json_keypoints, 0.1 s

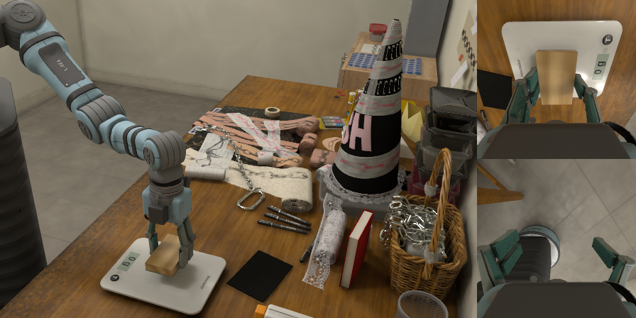R 455 -212 -11, 0 0 -100, 0 -100 0, 120. L 495 389 71, 0 0 -100, -71 -70 -1, 59. Camera 1225 164 700, -78 40 -48, 44 90 4
{"right": {"points": [454.7, -212.1, 108.7, 454.6, -142.1, -11.3, 454.6, -282.0, -11.3]}, "left": {"points": [494.8, 388.8, 190.5, 467.1, 361.6, 70.3, 523.3, 417.1, 70.8]}}

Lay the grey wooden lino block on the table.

{"right": {"points": [454.2, -211.9, 109.1, 454.2, -141.9, -11.0, 454.2, -281.9, -10.9]}, "left": {"points": [451.0, 388.1, 186.3, 427.7, 364.0, 65.9, 477.1, 412.8, 66.7]}}
